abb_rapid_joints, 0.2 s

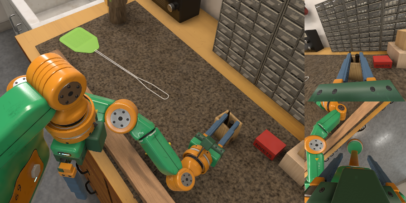R joints 157 -6 -119 58 -17 105 -125, 279 15 300, 0 0 -100, 0 -100 0, 80. L joints 86 5 -135 48 -143 92 123, 555 301 104, 50 86 -7, 86 -50 -5, 26. Torso joints 823. Camera 432 -201 790, -11 61 -78, 99 17 -1
T_ROB_R: MoveAbsJ [157.5,-6.4,-118.7,57.7,-17.3,105.0,-124.5], vmax, fine, tool0;
T_ROB_R: g_MoveTo 80.0;
T_ROB_L: MoveAbsJ [85.6,5.0,-135.1,48.3,-143.4,91.9,123.0], vmax, fine, tool0;
T_ROB_L: g_MoveTo 25.9;
Set_torso [823.4];

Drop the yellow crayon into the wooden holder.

T_ROB_R: MoveAbsJ [157.6,-6.4,-118.6,57.8,-17.3,105.0,-124.5], vmax, fine, tool0;
T_ROB_L: MoveAbsJ [92.7,8.2,-132.5,59.2,-140.2,96.3,121.4], vmax, fine, tool0;
